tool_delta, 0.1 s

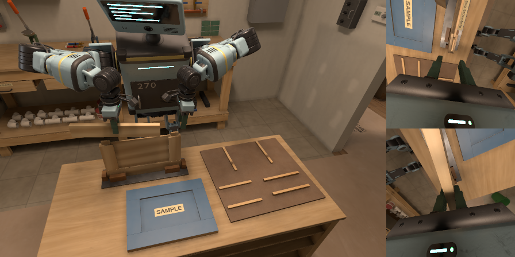R -282 571 707, -2 100 -2, 7 -2 -100, 19. L -27 588 781, -12 99 -2, -23 0 97, 40. Base. Camera 869, 2 62 78, 100 -3 0

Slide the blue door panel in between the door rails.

R548485501501501489482 L455500491500504500500 B500500500
